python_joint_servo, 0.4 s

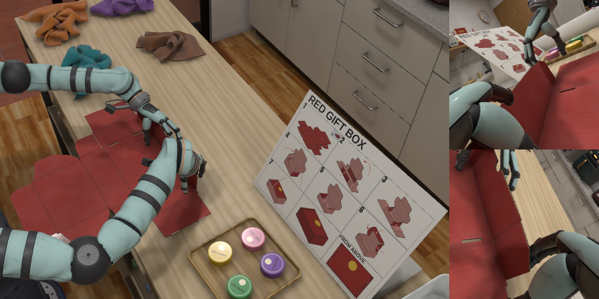R joints 66 43 -44 71 90 -77 19, 636 -183 903, -7 -5 -100, 81 58 -9, 53, tips 13 6 104, 18 72 105, 4 72 106. L joints 68 25 -48 49 124 -52 -28, 636 -1 879, -6 -48 -88, -59 73 -35, 81, tips 16 9 103, 17 -79 106, 4 -90 105. Torso joints 234. Base. Camera 306 -921 1897, 34 59 -74, 87 -50 0
right.servo_j([1.150, 0.750, -0.768, 1.236, 1.566, -1.340, 0.327])
right.gripper.move(0.053)
right.move_thumb(0.013, 0.006, 0.104)
right.move_index(0.018, 0.072, 0.105)
right.move_middle(0.004, 0.072, 0.106)
left.servo_j([1.181, 0.431, -0.838, 0.850, 2.167, -0.912, -0.495])
left.gripper.move(0.081)
left.move_thumb(0.016, 0.009, 0.103)
left.move_index(0.017, -0.079, 0.106)
left.move_middle(0.004, -0.090, 0.105)
torso.move(0.234)
base.move(0.000, 0.000, 0.000)

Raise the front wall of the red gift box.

right.servo_j([1.097, 0.802, -0.718, 1.309, 1.754, -1.408, 0.040])
right.move_thumb(0.012, 0.006, 0.104)
right.move_index(0.018, 0.072, 0.106)
right.move_middle(0.003, 0.073, 0.106)
left.servo_j([1.152, 0.411, -0.808, 0.826, 2.181, -0.909, -0.576])
left.gripper.move(0.080)
left.move_thumb(0.009, 0.014, 0.100)
left.move_index(0.017, -0.078, 0.107)
